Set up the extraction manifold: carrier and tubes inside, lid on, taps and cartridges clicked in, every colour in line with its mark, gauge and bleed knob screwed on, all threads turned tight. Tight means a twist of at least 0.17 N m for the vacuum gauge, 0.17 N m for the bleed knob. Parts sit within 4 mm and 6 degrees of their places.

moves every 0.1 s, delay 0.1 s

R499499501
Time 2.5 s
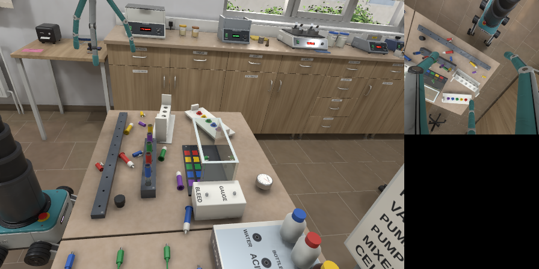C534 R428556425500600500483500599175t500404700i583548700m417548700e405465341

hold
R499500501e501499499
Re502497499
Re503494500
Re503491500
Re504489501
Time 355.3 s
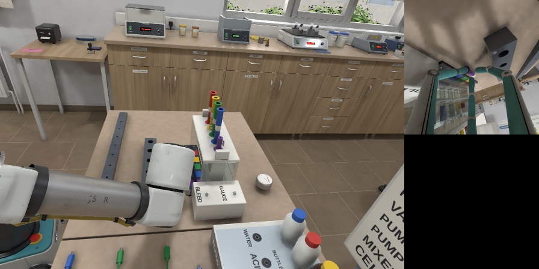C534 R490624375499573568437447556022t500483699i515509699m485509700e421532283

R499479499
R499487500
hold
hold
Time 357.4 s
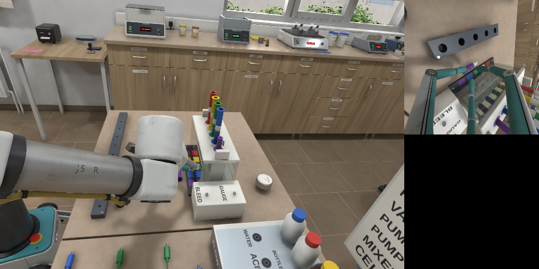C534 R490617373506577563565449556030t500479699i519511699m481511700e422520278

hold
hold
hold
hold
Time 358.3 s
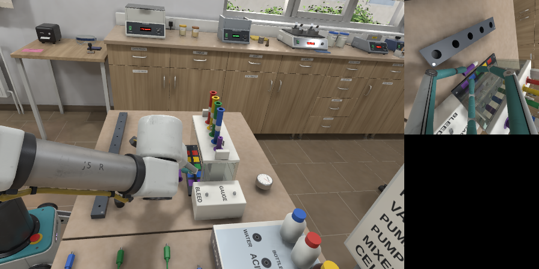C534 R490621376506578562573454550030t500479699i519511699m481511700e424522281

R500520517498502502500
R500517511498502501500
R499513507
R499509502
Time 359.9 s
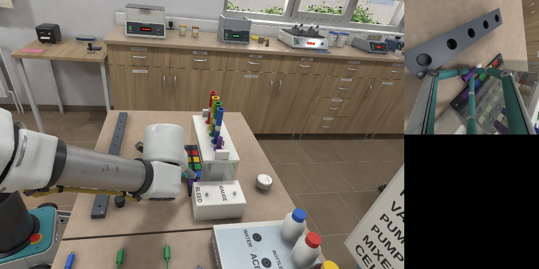C534 R491628380506580560576457549013t500485698i509505697m488507699e426526286

R499473500t500501500i502501500m501498499
R498477501i502501501
R499485500t500502500i500500501m502497499
R499491501
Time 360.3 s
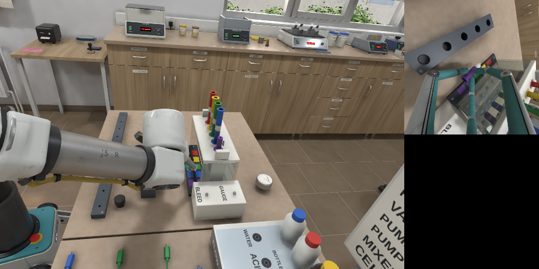C534 R491621380506580560576457549015t500484698i511506698m488507698e426522284

hold
hold
Rt500503499i499500499m503496499
hold
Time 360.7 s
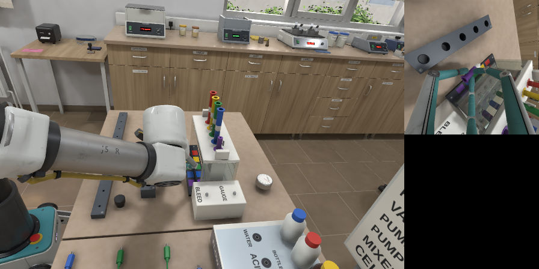C534 R491620380506580560576457549014t500485699i510505698m488507698e426521283

hold
R497495502500494496500
R495491504499488491500
R492486507499479483500e499494496
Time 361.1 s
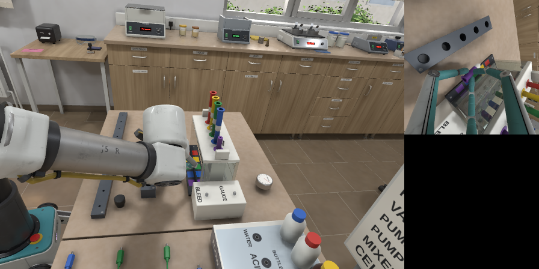C534 R491619381506580560571454553014t500485698i509505697m488507699e426521283

R490481510499473477500
R488479511499468474500
R488478511499467473500
R487480512498466472500
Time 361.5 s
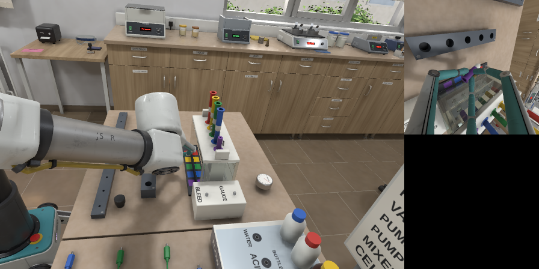C534 R488613384507579561535440572014t500485698i509505697m488507699e425518281

R487482513498466472500
R486484514498466471500
R485486515498466471500
R483489517498466471500t500503500i499499500m505496499
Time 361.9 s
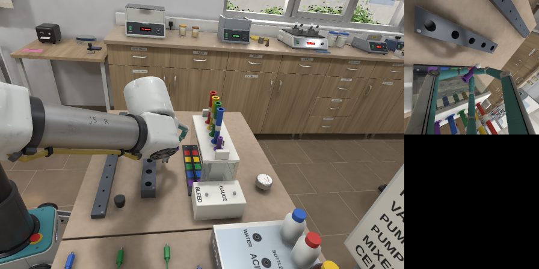C534 R484608388509578562484439578014t500485698i509505697m488507699e424518279

R482491518498467471500t500504499i498499500m505496498
R482495518497467471500i499499500
R481496519497467471500t500503499m503496499
R481497520497467471500
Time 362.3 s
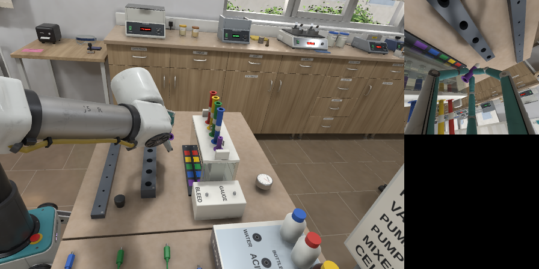C534 R478606394511576564438455564013t500485699i509505698m489507699e424518279

R480498520497467471500i500501500
R480499520497467471500
R480499519496468470500t500502500i501501501m502497499
R481499519496468470500t500501500i502501501
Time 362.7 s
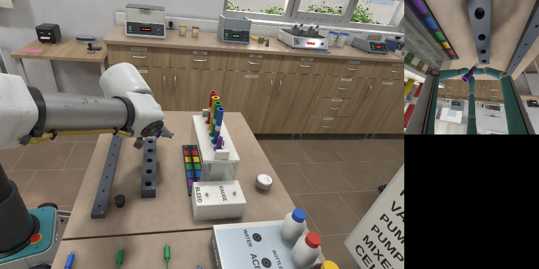C534 R472606401512575565408484535013t500485699i509506698m488507699e424520280

R481498519496468470500m501497499
R481499519496468470500i502501500m500498499
R482500518496469471500t500501500e503501504
R485505515497474475500m501499500
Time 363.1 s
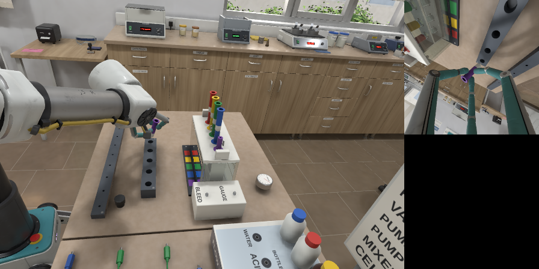C534 R467606407514574566402519499016t500485699i511507698m487507699e425521282

R488510511497480481500t500502499i499499500m504497499
R492512507498488489500t500503499i497498500m505496499
R495510504t500504499i497498499m505496498
R497507502
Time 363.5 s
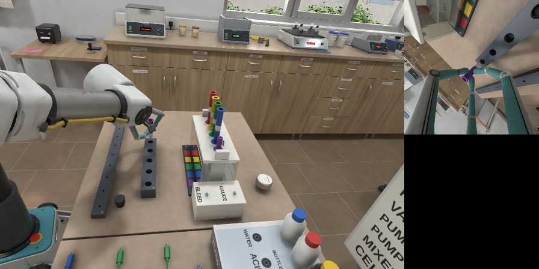C534 R465609410514574566408535481013t500485699i509505698m488507699e426523284

Rt500502500i501500500m502497499
hold
Rt500501500i502501501m501497500
Rm500498500
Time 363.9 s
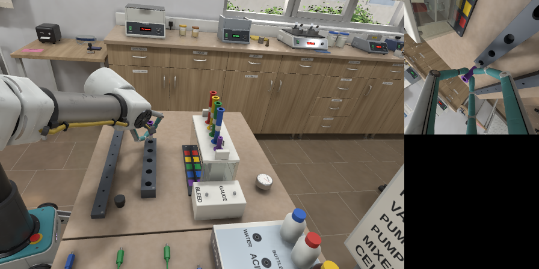C534 R464611410514574566408535481014t500485700i510505698m488507699e426523284

Ri502501501
Rm501499499
hold
R498500501501500499500t500501500i501501500
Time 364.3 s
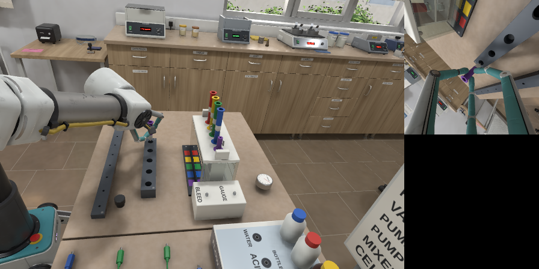C534 R464611410514574566408535481016t500485700i512506699m487508699e426523284

R498503500503500499500
R498505499505500500500
R498506499504500500500
R499506500
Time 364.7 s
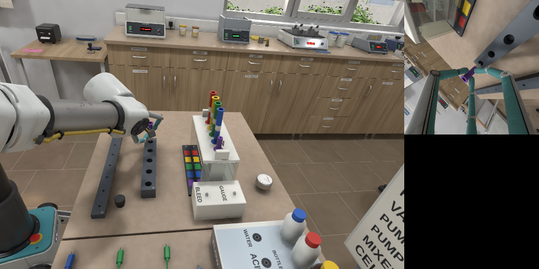C534 R464612409514571569408536482017t500485700i512507699m487508699e425524284

R498506501
R498506502
R498506501
R498507501
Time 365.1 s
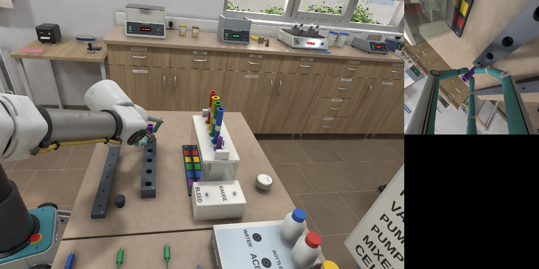C534 R464614410514570570408536483017t500485700i512507699m487508699e424527284

R498507500
R498506501
R498505501
R498505501
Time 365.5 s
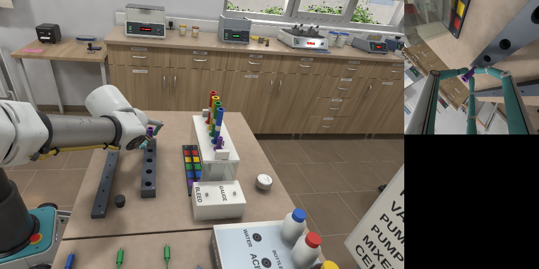C534 R464617409514570570408536483017t500485700i512507699m487508699e424528284

R498505501
Rm501499500
hold
hold
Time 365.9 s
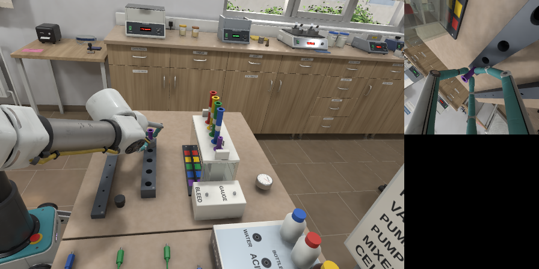C534 R464619409514570570408536483017t500485700i512507699m487508700e424529285

hold
Rm501499500
Rt500500499m500499500
Rt500499500i501500500m499500500
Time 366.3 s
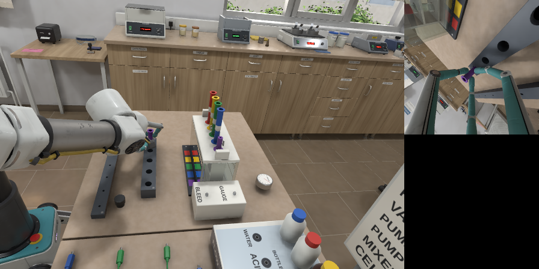C534 R464619409514570570408536483017t500485700i512507699m487508700e424529285

Rt500498500i502501500m498501500
Rt500497501i503502500
Rt500496500i503502500m497502500
Rt500495500i505503500m495503500
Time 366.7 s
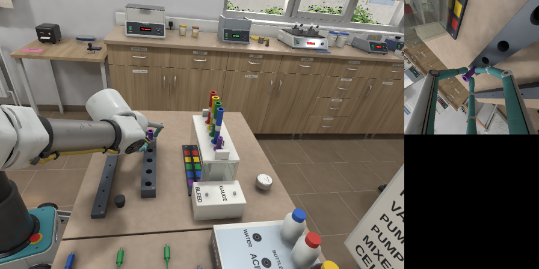C534 R464619409514570570408536483022t500482700i515508699m485509700e424529285

hold
hold
hold
R498497501498500500500
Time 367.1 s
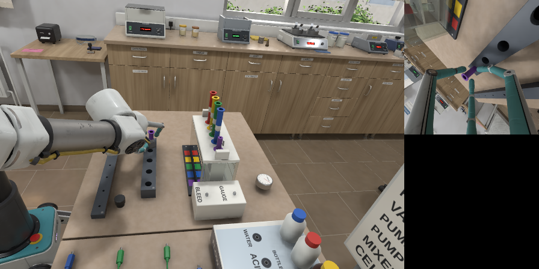C534 R464619409514570570408536483032t500478700i519511699m480512700e424529285

R497493500495499500500
R497489502488498501500
R499486506478498503500
R502485511468497504500
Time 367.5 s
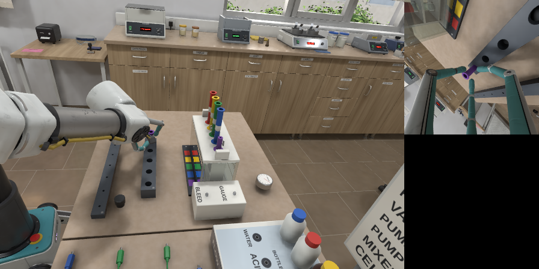C534 R463617409512578562408532477032t500478700i519511699m480512700e428525288

R505486513462497505500e544473566
R506486513460497505500
R505486513462497505500
R503487511467497504500
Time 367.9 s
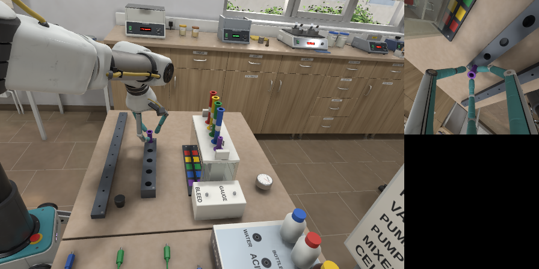C534 R465615411505597526408514464032t500478700i519511699m480512700e442517311

R501490509474497504500
R499493506482498503500
R499495503489499502500
hold
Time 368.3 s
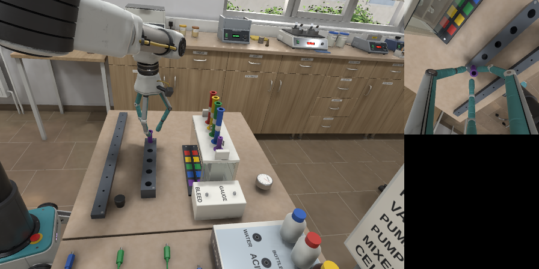C534 R465612412500600502408501460032t500478700i519511699m480512700e447514327

hold
hold
R499499501
hold
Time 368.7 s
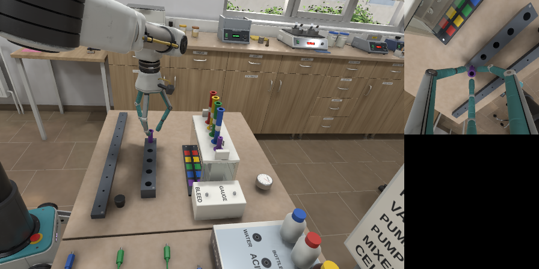C534 R465612412500600500409500460032t500478700i519511699m480512700e447513329

hold
hold
hold
R498504501
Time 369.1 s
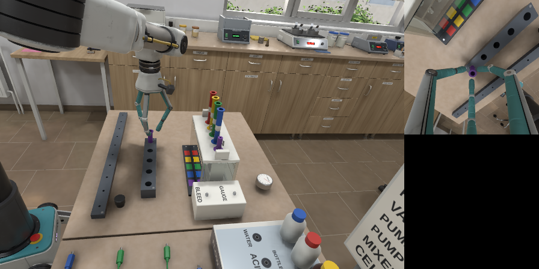C534 R465612412500600500409500460032t500478700i519511699m480512700e447513329

R498508501
R498511501
R498510500
hold
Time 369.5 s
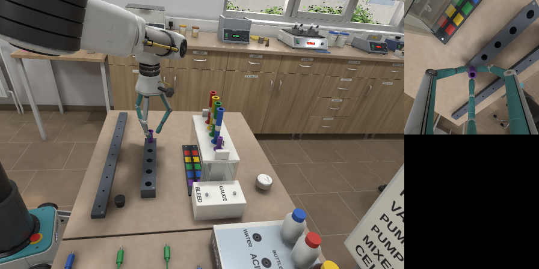C534 R465615412500600500409500460032t500478700i519511699m480512700e447515329

R498503500
hold
Rt500503500i498499501m503498500
Rt500506500i496498501m505497500
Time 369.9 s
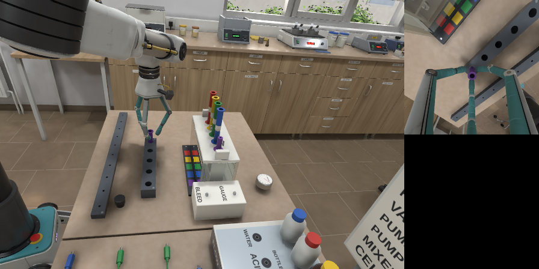C534 R465617412500600500409500460031t500478700i519511699m481511700e446516330

Ri496498500
Rt500506500i495497500m505497500
Rt500506500i495497500m505497500
Rt500506500i495497500m505497500
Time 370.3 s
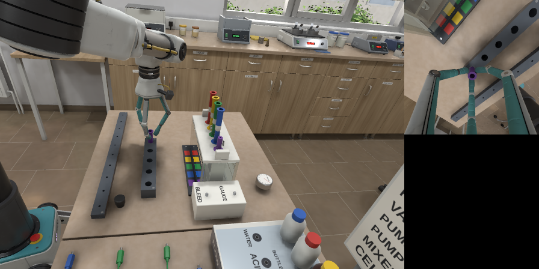C534 R465617412500600500409500460016t500487700i513508700m487507700e446516330

Rt500506500i495497500m505497500
Rt500502499i497498499m503498499
Rt500506497i491495496m508495496
Rt500510496i486492494m514492494
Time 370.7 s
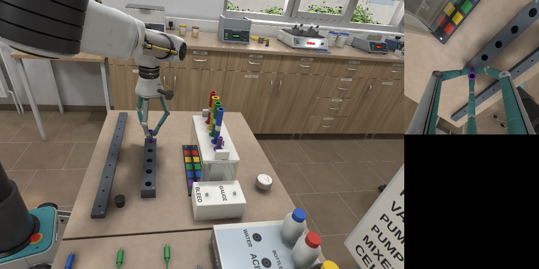C534 R465616412500600500409500460012t500489700i511507700m489506700e446516330

Rt500511496i485491494m515491494
Ri486492494
Rm514492494
hold
R499498501
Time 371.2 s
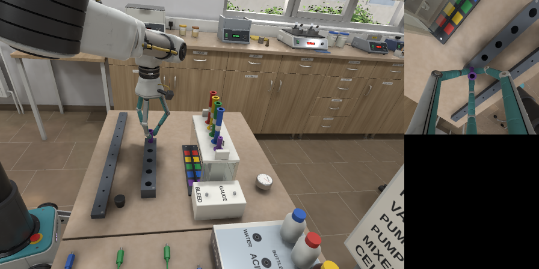C534 R465617412500600500409500460010t500490699i511506700m490506700e446516330

R499495501
R499491501
R499481500
R499472500
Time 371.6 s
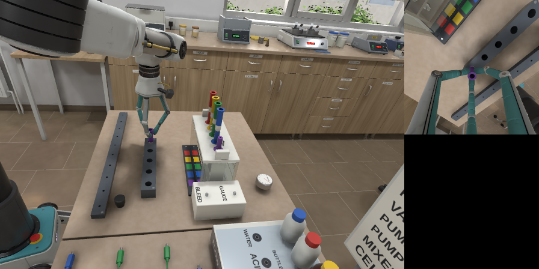C534 R465614412500600500409500460010t500490699i511506700m490506700e447515329

R499470500
R498475501
R498484501
hold
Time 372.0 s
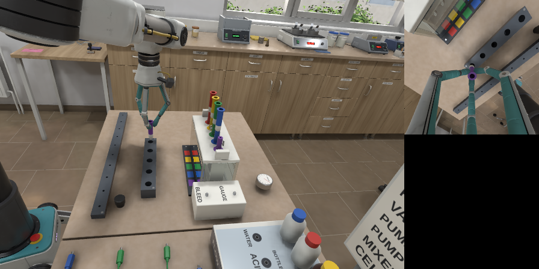C534 R465606412500600500409500460010t500490699i511506700m490506700e447511328

hold
hold
hold
R503487498500498500500
R508474494500495500500
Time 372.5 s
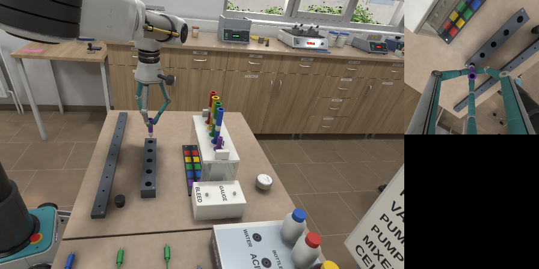C534 R465605412500600500409500459010t500490699i511506700m490506700e447510328

R515455490500492500500
R519442486499490500500
R525433483499488500500
R529432480499487500500
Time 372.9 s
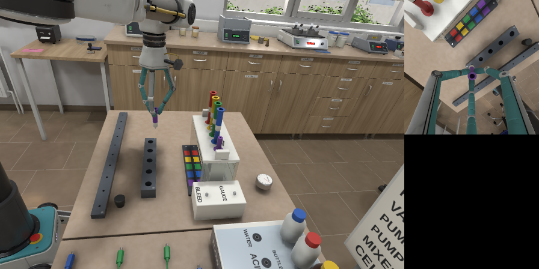C534 R472588408500600500414500450010t500490699i511506700m490506700e448502323

R536439475499486500500
R543448471499486500500
R551464466499486501500
R557478462500486501500
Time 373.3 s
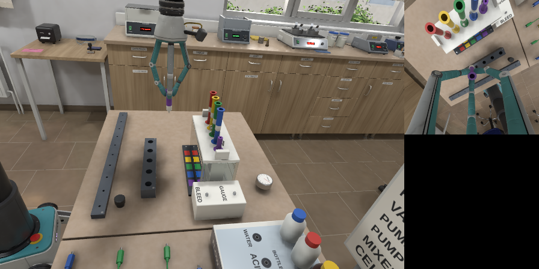C534 R486570398499600499423499436010t500490699i511506700m490506700e447494319

R561489459500486500500
R562495458500486500500
R561498458499487499500
R558500461499487499500
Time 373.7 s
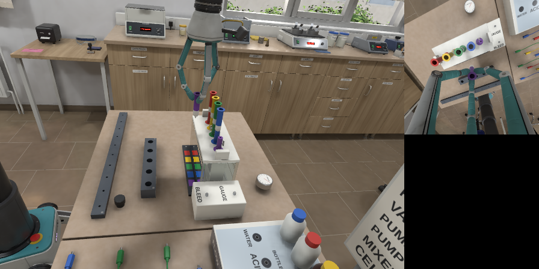C534 R506568384498600499434498425010t500490699i511506700m490506700e447494319

R544506470499490499500
R527511481
R512512491500497499500
R504509496
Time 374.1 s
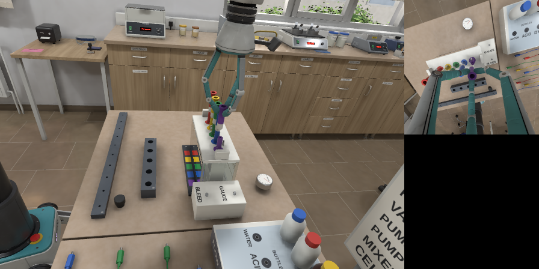C534 R519571376498600499441498420010t500490699i511506700m490506700e448495322

R500505499
hold
hold
hold
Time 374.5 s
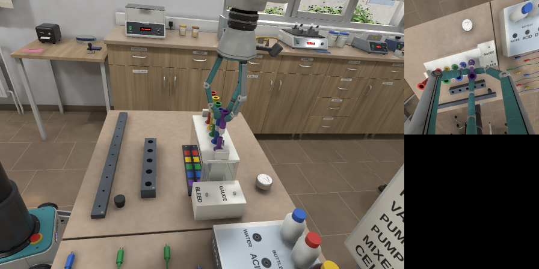C534 R519573375499600499441498419010t500490699i511506700m490506700e448496322

R498499501
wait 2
R498499501
R498500501
R498502501
R498504501
R498505500
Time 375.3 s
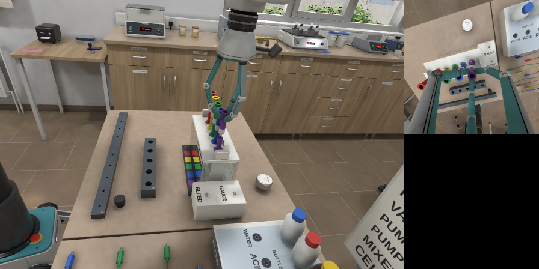C534 R519573375499600499441498419010t500490699i511506700m490506700e448496322

R498505500
hold
R498498500
hold
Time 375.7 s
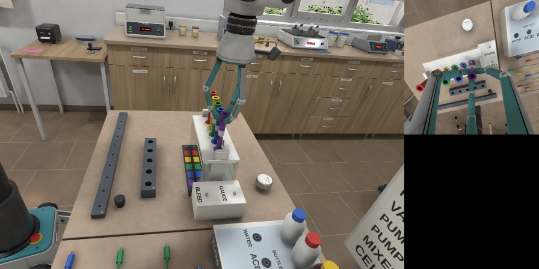C534 R519575375499600499441499419010t500490699i511506699m490506699e448497322

hold
hold
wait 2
R498498501499500499500t500514495i480489491m520489491
Rt500520492i473484487m527485487
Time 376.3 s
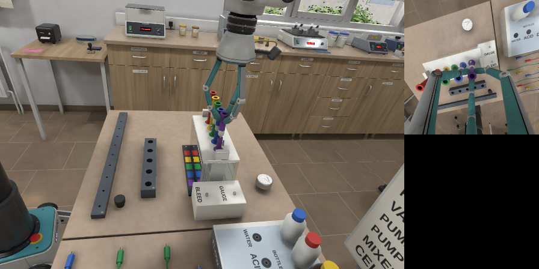C534 R519574375499600499441498419010t500490699i511506699m490506699e448497322

R498500501m528485486
R498502500t500520492
R498505500i472484486m527484486
R498506500
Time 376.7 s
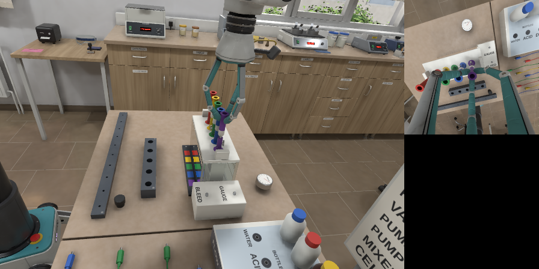C534 R519574375500600498441498419009t500490699i511506699m491507699e448497322

R499508500
R499509500
R499511500
R498511500
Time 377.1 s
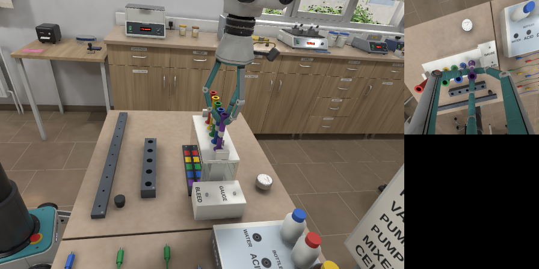C534 R519576376500600498441499419009t500490699i510506699m491506699e448497323

R498510499
hold
hold
R499503499t500518493i475487489m524485489
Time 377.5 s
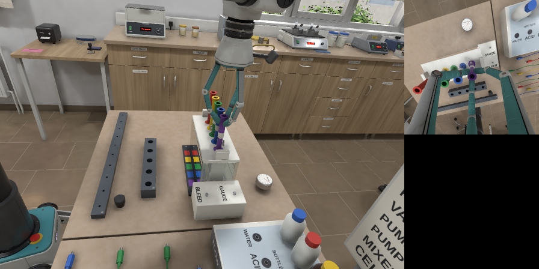C534 R519577375500600498441499419009t500490699i510506699m491506699e448498323

R498499498t500508497i488494496m511493496
R498498498t500499500i500500501m500500501
R498499499t500499500i501500500m499501500
Rt500499500i501501500
